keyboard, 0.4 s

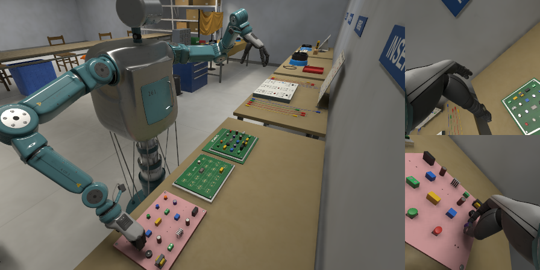R -207 661 372, 3 100 -1, 87 -3 -50, 4, tips 15 32 124, 16 59 126, 7 43 71. L 261 233 1069, 0 100 0, -88 0 48, 96, tips 15 12 123, 21 -106 124, 4 -106 125. Base. Camera 682, 1 53 85, 100 -1 0

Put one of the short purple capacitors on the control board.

R> d18 r39 w31 x4 middle 0 0 -3
